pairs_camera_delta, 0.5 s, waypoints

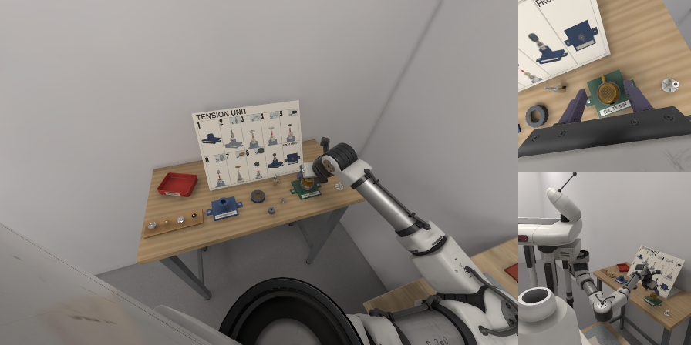R 189 11 659, -6 20 98, 99 -9 8, 67. Base. Head 21 45. Camera 555, 0 -70 -71

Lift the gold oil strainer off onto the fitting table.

position x=+2 y=+11 z=+13 rotation rx=+0.4 ry=+0.2 rz=-0.1 grip=-40 | base forward=+0 left=+0 turn_left=+0.0
